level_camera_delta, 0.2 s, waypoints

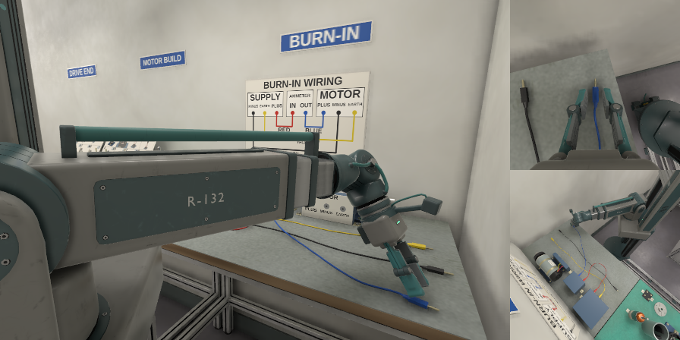R 293 296 442, 41 83 -38, -67 0 -74, 25. Base. Camera 337, 0 19 98, 100 0 0

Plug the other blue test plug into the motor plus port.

R501521499500503500500 B500500500
